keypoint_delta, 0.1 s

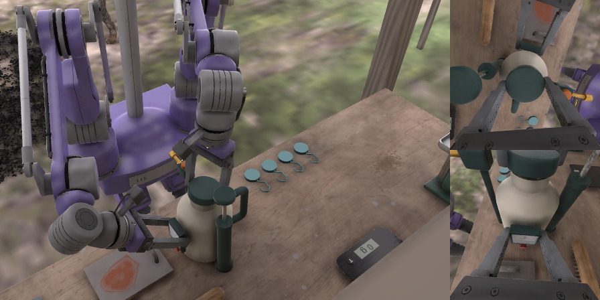R -99 752 535, 64 64 43, 56 0 -83, 52. L -38 660 575, -13 99 -5, -81 -7 58, 69. Camera 845, 0 69 72, 100 -1 0

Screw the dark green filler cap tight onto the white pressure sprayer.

R500500500506500492495500508 L494501497509503489505501518
